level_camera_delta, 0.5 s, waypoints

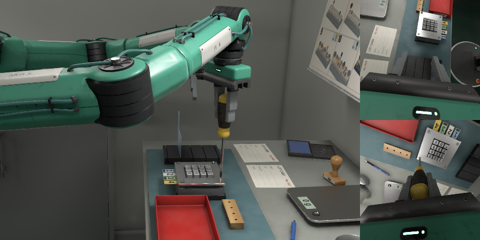R 113 337 1083, 1 100 0, -57 0 82, 29. L 83 362 1343, 6 72 -70, -100 0 -8, 52. Base. Camera 559, 1 31 95, 100 -3 0

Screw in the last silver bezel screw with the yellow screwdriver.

R499509500500475500490 L500500500500499500500 B500500500
